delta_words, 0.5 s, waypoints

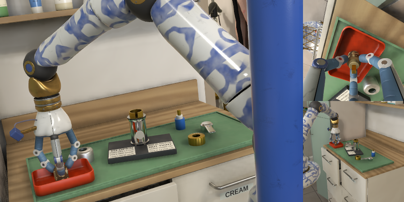R -264 347 811, 0 100 0, -28 0 96, 27, tips 0 -22 145, 20 11 145, -17 10 145. Base. Camera 1278, -3 25 97, 99 12 0

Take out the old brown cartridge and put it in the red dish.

R down 3 tipaway 0 open 6t500497499i502501500m497501500 B500500500
